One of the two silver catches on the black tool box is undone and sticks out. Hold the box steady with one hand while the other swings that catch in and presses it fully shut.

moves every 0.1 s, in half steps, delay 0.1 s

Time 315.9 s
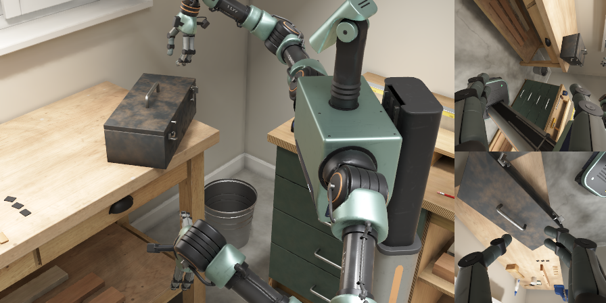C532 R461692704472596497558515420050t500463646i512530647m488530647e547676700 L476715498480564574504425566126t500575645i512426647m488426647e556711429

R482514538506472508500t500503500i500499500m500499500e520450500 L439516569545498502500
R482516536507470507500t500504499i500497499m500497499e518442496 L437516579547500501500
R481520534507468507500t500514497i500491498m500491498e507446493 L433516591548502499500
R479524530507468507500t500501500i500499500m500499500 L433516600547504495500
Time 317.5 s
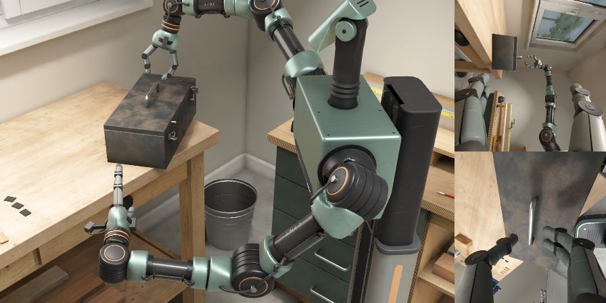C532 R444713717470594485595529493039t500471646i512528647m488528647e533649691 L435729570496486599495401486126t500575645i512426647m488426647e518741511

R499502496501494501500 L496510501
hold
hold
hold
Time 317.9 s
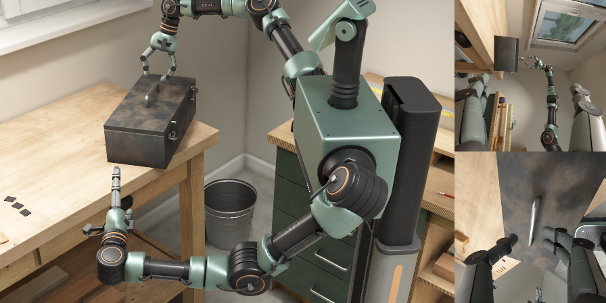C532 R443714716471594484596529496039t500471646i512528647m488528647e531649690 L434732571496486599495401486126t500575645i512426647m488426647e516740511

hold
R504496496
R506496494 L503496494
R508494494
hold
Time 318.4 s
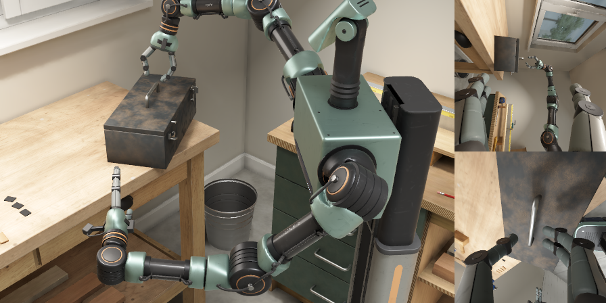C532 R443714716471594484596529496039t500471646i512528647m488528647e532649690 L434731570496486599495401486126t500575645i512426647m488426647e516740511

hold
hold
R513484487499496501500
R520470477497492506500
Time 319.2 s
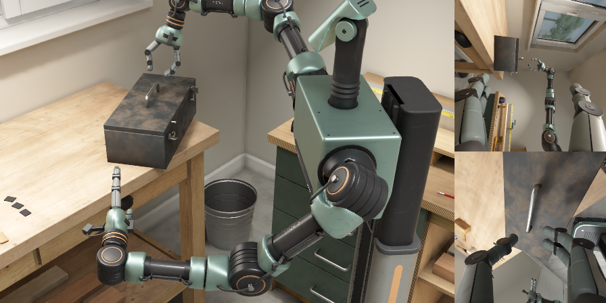C532 R447706711466592480593536504039t500471646i512528647m488528647e542653695 L434731570496486599495401486126t500575645i512426647m488426647e516740511

R515436464506478523500
R511436472507480524500
R504440484512486522500
R500446494513492521500e484566504
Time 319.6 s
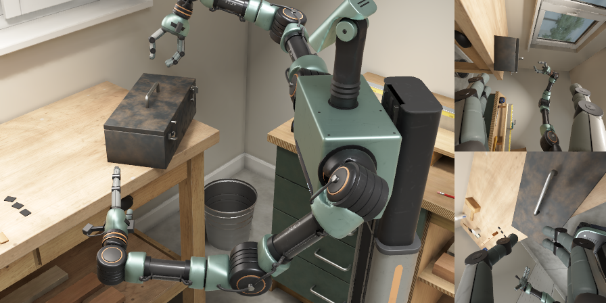C532 R450691704454586477583551522039t500471646i512528647m488528647e549669700 L434731570496486599495401486126t500575645i512426647m488426647e516740511

R493462510512500517500e496524501
R488478527507510513500
R486506540503518500500
R485534541497520492500
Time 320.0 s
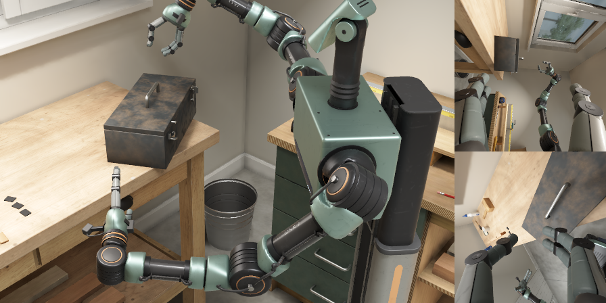C532 R447684707445582483578557525039t500471646i512528647m488528647e549672700 L434731570496486599495401486126t500575645i512426647m488426647e516740511

R483552537494522483500
R485568527490522479500
R489580520488520475500
R494578511490516473500
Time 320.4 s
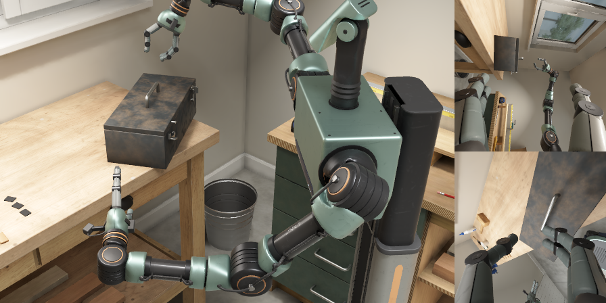C532 R444695715453587487587548510039t500471646i512528647m488528647e546654696 L434731570496486599495401486126t500575645i512426647m488426647e516740511

R500570503491514475500
R504554496493510479500
R507536493494506486500
R506518494
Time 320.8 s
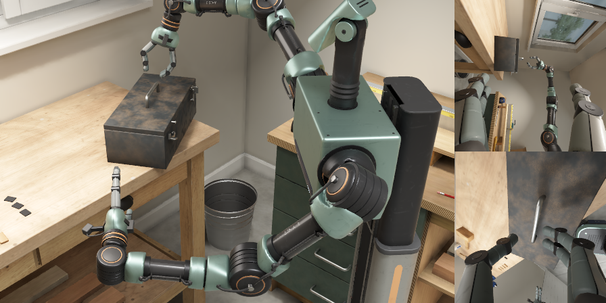C532 R443711716468593485595532498039t500471646i512528647m488528647e534649691 L434732570496486599495401486126t500575645i512426647m488426647e516740511

R504506496500502497500
hold
R504496499500500500500
hold
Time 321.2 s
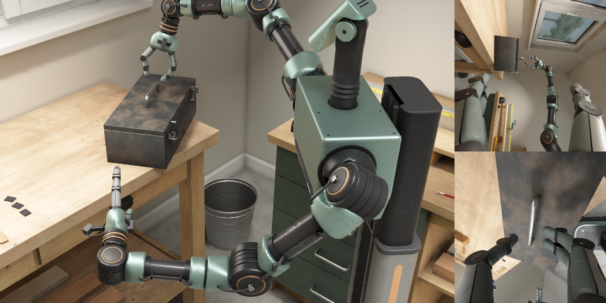C532 R443714716471594484596529496039t500471646i512528647m488528647e531649690 L434731570496486599495401486126t500575645i512426647m488426647e516740511

hold
R514484489500496503500
R524470478497492506500
R528456471496486510500
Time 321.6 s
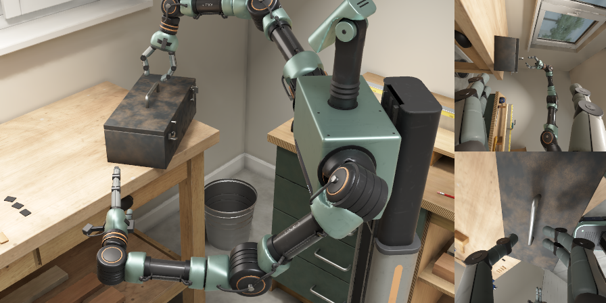C532 R444713716471594484596529497039t500471646i512528647m488528647e533649690 L434732570496486599495401486126t500575645i512426647m488426647e516740511

R528450469496482513500
R526444464499478516500
R524440462502476518500
R518436464505476521500
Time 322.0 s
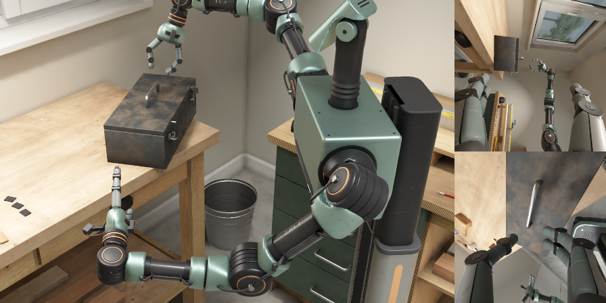C532 R449701709463590477591539510039t500471646i512528647m488528647e547658697 L434731570496486599495401486126t500575645i512426647m488426647e516740511

R514438472509480523500
R507444484510486521500
R500452492512492520500e483574506
R494462506512498517500e483548503
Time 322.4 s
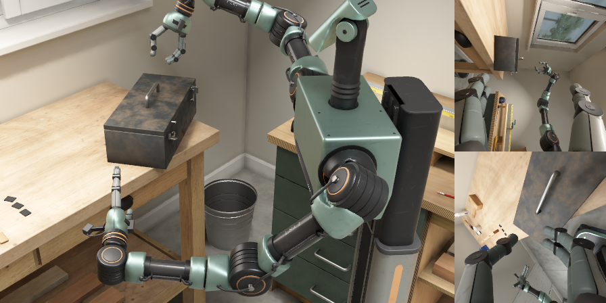C532 R450690704454586477583551523039t500471646i512528647m488528647e549668700 L434731570496486599495401486126t500575645i512426647m488426647e516740511

R488474521509506514500e506490500
R488498536504514504500e521434495
R488524536499518496500e510420490
R486542534494522489500
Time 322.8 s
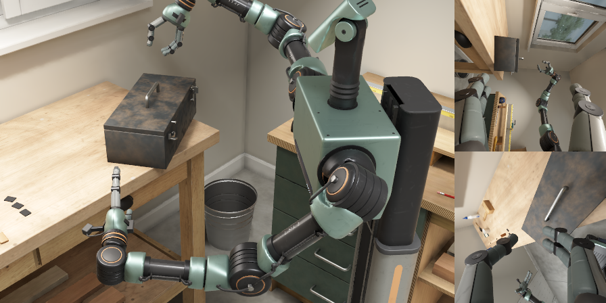C532 R447686710446583485580556522039t500471646i512528647m488528647e550664699 L434731570496486599495401486126t500575645i512426647m488426647e516740511

R485560530493522482500
R486574523490520476500
R492576514491518475500
R499572504491516475500
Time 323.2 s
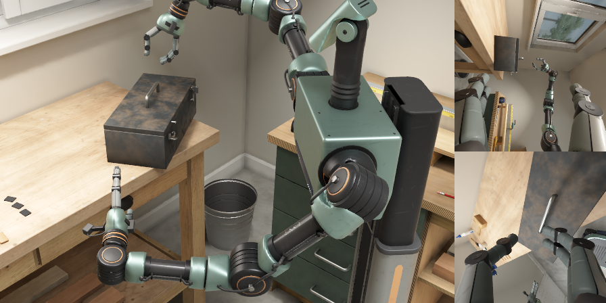C532 R443700716457589486590544506039t500471646i512528647m488528647e541651694 L434731570496486599495401486126t500575645i512426647m488426647e516740511

R503560497491512477500
R503544494494508483500
R504526493497504489500
R504510496
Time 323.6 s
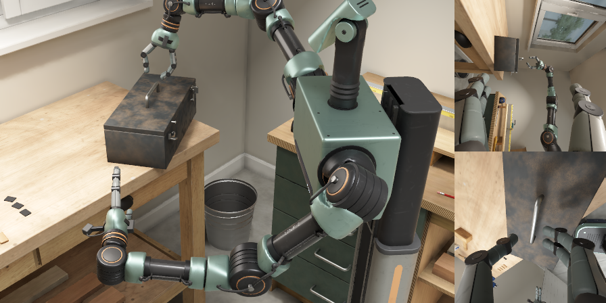C532 R443712716469594485595531497039t500471646i512528647m488528647e533649690 L434731570496486599495401486126t500575645i512426647m488426647e516740511

hold
hold
hold
hold
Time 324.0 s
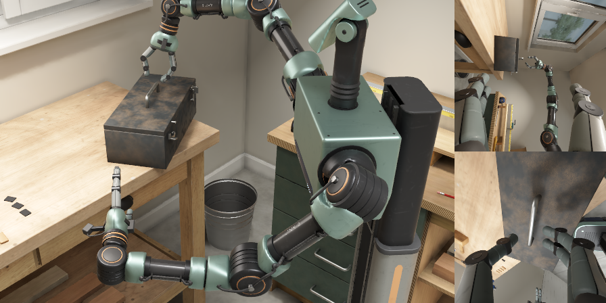C532 R443714716471594484596529496039t500471646i512528647m488528647e531649690 L434731570496486599495401486126t500575645i512426647m488426647e516740511

R507496498
R511494503
R519490510
R521488515
R526488519
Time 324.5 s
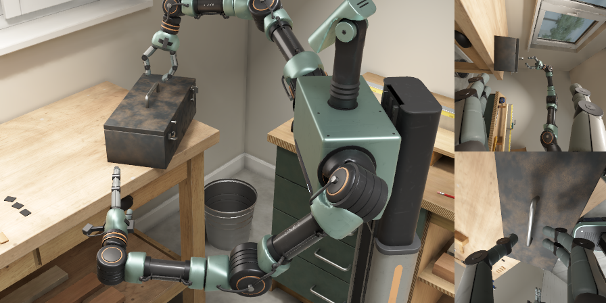C532 R444713717471594484596529496039t500471646i512528647m488528647e533650691 L434731570496486599495401486126t500575645i512426647m488426647e516740511

R531488522500502503500
R536490524
R537492525
R539496526
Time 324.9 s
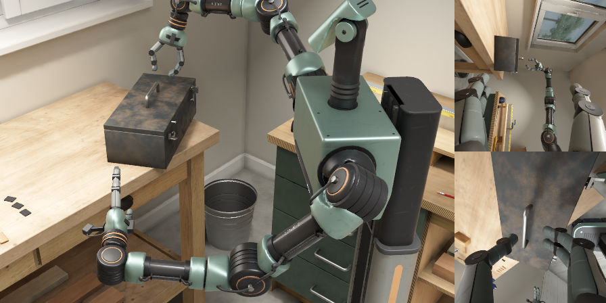C532 R451711723469594484595530495039t500471646i512528647m488528647e540655695 L434731570496486599495401486126t500575645i512426647m488426647e516740511

R538498524
R537502522499502501500
R534506519
R530512515
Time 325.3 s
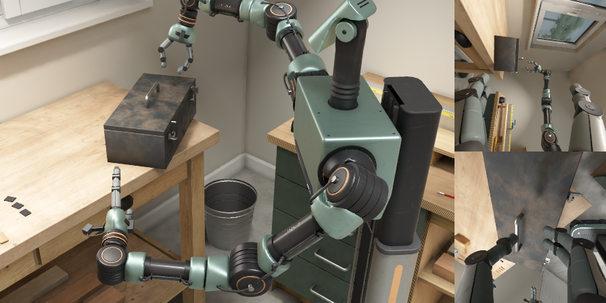C532 R458711729468594484595531494039t500471646i512528647m488528647e546665698 L434731570496486599495401486126t500575645i512426647m488426647e516740511

R521514510500500500500
R516514504e500552506
R510514498497498500500e497558503
R504514493e486560500
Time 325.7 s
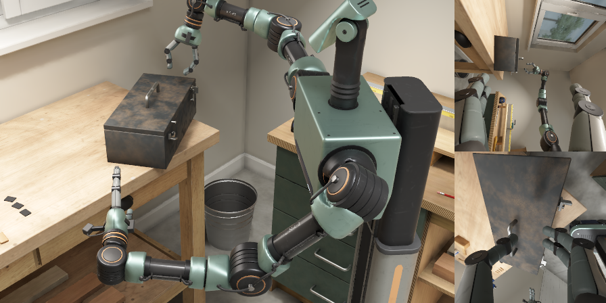C532 R461715732468593483595531494039t500471646i512528647m488528647e546676700 L434731570496486599495401486126t500575645i512426647m488426647e516740511

R497512489e479554496
R490510485
R484504479500498500500
R480500475
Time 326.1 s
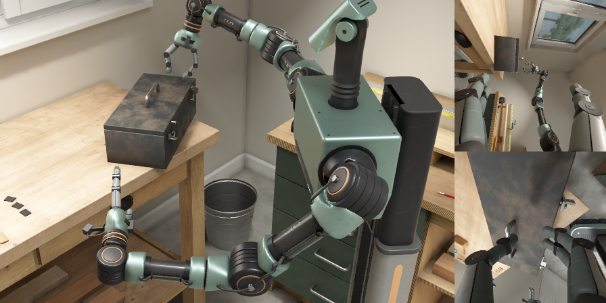C532 R459718730469593482595531495039t500471646i512528647m488528647e541686699 L434731570496486599495401486126t500575645i512426647m488426647e516740511

R476494473500498500500
R473490473
R473486473501498501500
R474482472
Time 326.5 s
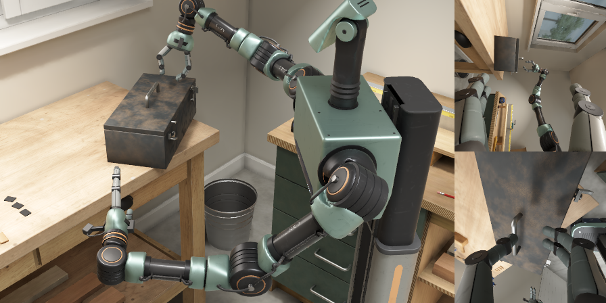C532 R453717725469593481595531496039t500471646i512528647m488528647e533692695 L434731570496486599495401486126t500575645i512426647m488426647e516740511

R478480473
R481480476501498501500
R484482479
R487484482
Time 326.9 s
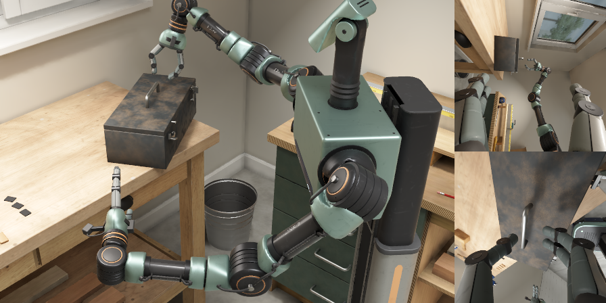C532 R448713720468593482595532498039t500471646i512528647m488528647e526694692 L434731570496486599495401486126t500575645i512426647m488426647e516740511

R491486486
R496490490
hold
hold
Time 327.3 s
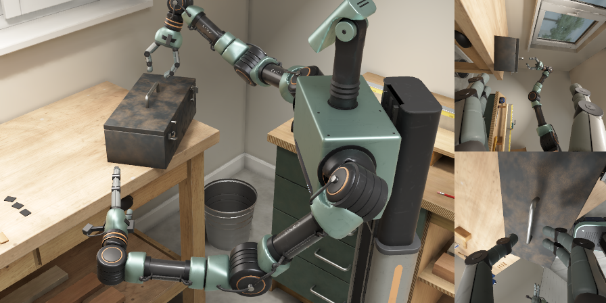C532 R445711718468593482595532498039t500471646i512528647m488528647e523694691 L434731570496486599495401486126t500575645i512426647m488426647e516740511

hold
R500512497t500506500i500494500m500494500
R494528494
R489544492t500506500
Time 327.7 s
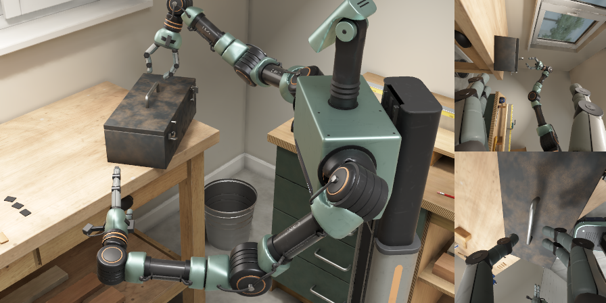C532 R445714718468593482595532498032t500475646i512524647m488524647e524695691 L434731570496486599495401486126t500575645i512426647m488426647e516740511

R484554490t500506500i500494500m500494500
R484560487t500506500i500494500m500494500
R486556489503500500500t500506500i500494500m500494500
R490544490t500506500i500494500m500494500
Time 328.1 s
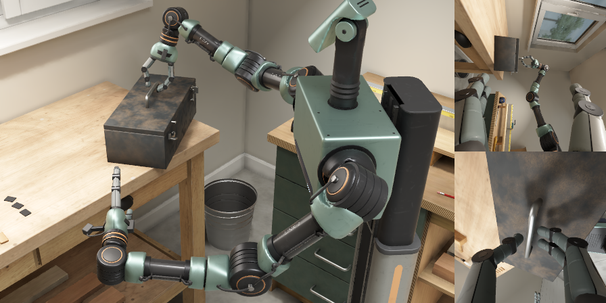C532 R441725716468593482595532498020t500481646i512519647m488519647e524699690 L434731570496486599495401486126t500575645i512426647m488426647e516740511

R494526492t500506500i500494500m500494500
R500512494t500506500i500494500m500494500
R503504497t500506500i500494500m500494500
R501502499t500506500i500495500m500494500
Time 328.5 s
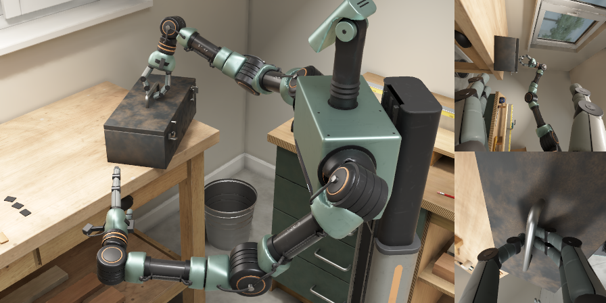C532 R440730715468593483595532498005t500489646i512510647m488511647e524702689 L434731570496486599495401486126t500575645i512426647m488426647e516740511

Rt500506500i500495500m500494500
Ri500495500m500494499
R503496497t500507496i500495498m500494497
Rt500515491i500489495m500488494
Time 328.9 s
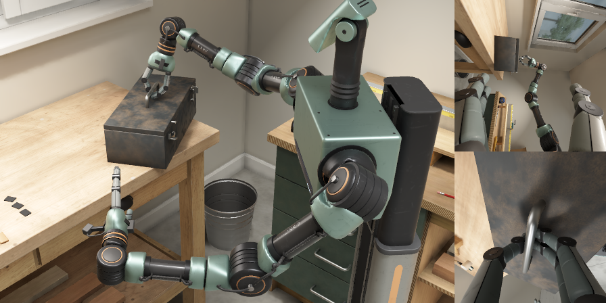C532 R439731715468593483595532498000t500494646i512505646m488505646e524702689 L434732570496486599495401486126t500575645i512426647m488426647e516740511

R506494497t500523486i500484491m500483491
R506492497t500524485i500482490m500482490
Rt500524484i500483490m500482490
hold
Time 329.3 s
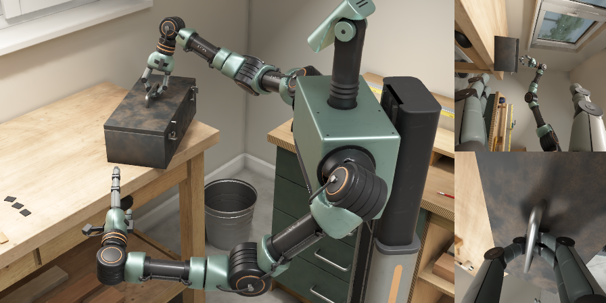C532 R439731715469593482595532498000t500498643i512501644m488501644e524702689 L434732570496486599495401486126t500575645i512426647m488426647e516740511

hold
R510486498
R511478497
R511472497t500517489i500488494m500488494
R508470497t500518488i500488493m500487493
